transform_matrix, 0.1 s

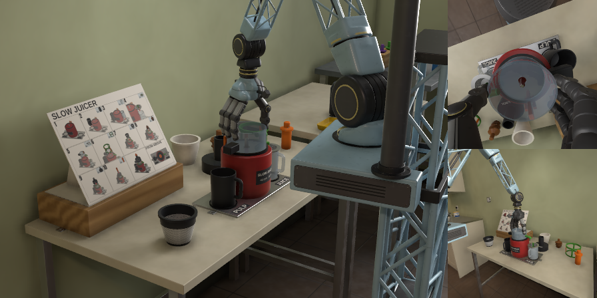R 525 -294 234, 1 0 -100, 48 88 0, 125, tips 0 -75 176, 30 66 179, 0 73 178, -30 67 179. Base. Camera -353 1665 957, 41 -84 -35, -90 -44 0
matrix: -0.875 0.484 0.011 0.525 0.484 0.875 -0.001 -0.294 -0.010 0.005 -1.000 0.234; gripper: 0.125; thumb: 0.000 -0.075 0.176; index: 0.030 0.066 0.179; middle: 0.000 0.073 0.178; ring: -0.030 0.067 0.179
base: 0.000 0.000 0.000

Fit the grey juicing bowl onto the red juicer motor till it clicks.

matrix: -0.875 0.483 0.013 0.525 0.483 0.875 0.001 -0.294 -0.010 0.007 -1.000 0.233; gripper: 0.110; thumb: 0.000 -0.034 0.176; index: 0.030 0.048 0.179; middle: 0.000 0.045 0.179; ring: -0.030 0.046 0.179
